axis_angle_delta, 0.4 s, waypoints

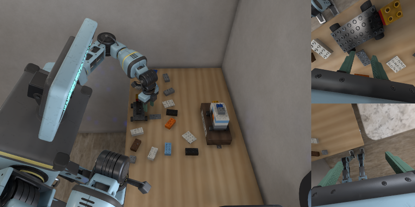R 377 -211 295, 0 0 -100, 0 -100 0, 110. L 413 374 72, -1 -1 -100, 58 81 -1, 43. Base. Camera 502 -498 1066, -4 67 -74, 100 6 0

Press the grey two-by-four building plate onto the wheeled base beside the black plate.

right position: 0.0 0.0 0.0
left position: 3.0 -1.2 -1.2; rotation: 0.00 0.00 1.00 25.3; gripper: 4.8
base: 0.0 0.0 0.0
